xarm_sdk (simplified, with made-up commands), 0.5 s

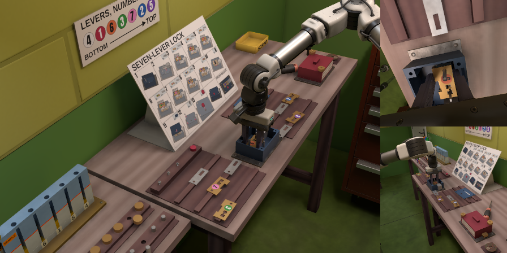R 666 128 24, -1 0 -100, 99 12 -1, 33. Base. Camera 107 1068 882, 52 -61 -59, -78 -63 -4
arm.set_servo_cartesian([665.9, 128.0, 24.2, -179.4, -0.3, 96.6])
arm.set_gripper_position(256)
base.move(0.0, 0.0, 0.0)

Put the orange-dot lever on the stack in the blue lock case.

arm.set_servo_cartesian([666.0, 128.1, 24.1, -179.6, -0.1, 96.6])
arm.set_gripper_position(372)
